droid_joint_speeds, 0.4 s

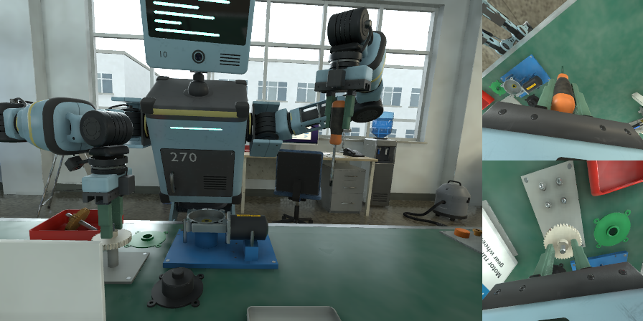R joints 118 34 -90 104 -91 90 -18, 495 -132 91, 0 0 -100, -100 2 0, 33. L joints 151 64 -89 104 113 -115 -1, 430 362 329, -1 -1 -100, 72 69 -1, 29. Torso joints 376. Base. Camera 995 108 318, -99 6 -15, 5 100 4

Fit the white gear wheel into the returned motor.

[-0.01, 0.00, 0.00, 0.00, -0.01, -0.01, 0.00, 1.00, 0.00, 0.00, 0.00, 0.00, 0.00, 0.00, 0.00, 1.00, 0.000, 0.000, 0.000, 0.000]
